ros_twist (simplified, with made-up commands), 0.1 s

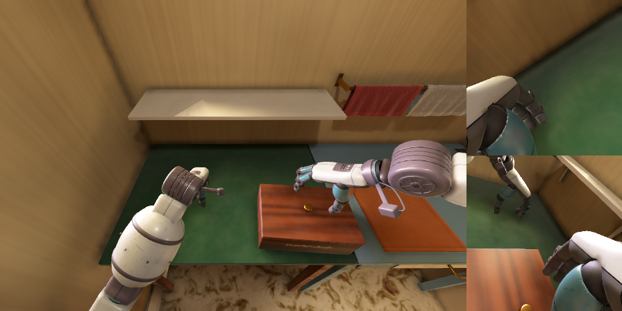R 479 -253 202, 2 1 -100, 71 70 2, 92, tips 21 2 153, 30 115 155, 6 114 154. L 580 117 67, 1 1 -100, -100 -5 -1, 75, tips 21 -10 153, 30 -106 154, 6 -106 154. Base. Head 0 46. Camera 188 0 682, 70 0 -72, 0 -100 0

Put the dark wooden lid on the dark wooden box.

right_twist: {linear: {x: -0.006, y: -0.036, z: 0.095}, angular: {x: 0.00, y: -0.01, z: 0.04}}
right_gripper: {position: 0.111}
right_thumb: {thumb_x: 0.000, thumb_y: -0.036, thumb_z: -0.005}
right_index: {index_x: 0.000, index_y: 0.017, index_z: 0.001}
right_middle: {middle_x: 0.000, middle_y: 0.035, middle_z: 0.000}
left_twist: {linear: {x: 0.000, y: -0.002, z: 0.019}, angular: {x: 0.00, y: 0.00, z: 0.00}}
left_gripper: {position: 0.095}
left_thumb: {thumb_x: -0.001, thumb_y: 0.038, thumb_z: 0.000}
left_index: {index_x: 0.000, index_y: -0.035, index_z: 0.000}
left_middle: {middle_x: 0.000, middle_y: -0.035, middle_z: 0.000}
cmd_vel: {linear: {x: 0.000, y: 0.000}, angular: {z: 0.00}}
head: {pan: 0.00, tilt: 0.00}
